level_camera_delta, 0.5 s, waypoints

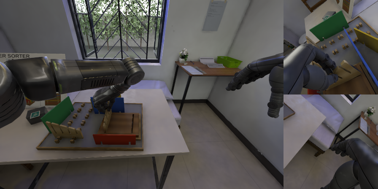R 293 155 240, 0 100 0, -12 0 99, 96, tips 15 -12 123, 21 106 124, 4 106 125, -13 107 122, -28 104 102. L -146 320 369, -5 99 9, 100 4 7, 1, tips 16 -39 125, 24 -54 125, 7 -55 125, -10 -43 56, -22 -42 51. Base. Camera 432, 2 54 84, 100 -3 0

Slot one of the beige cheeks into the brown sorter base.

R500500500500500500500 L501501500492500500499t503483494i498509497m499508496r500500500l500500500 B500500500
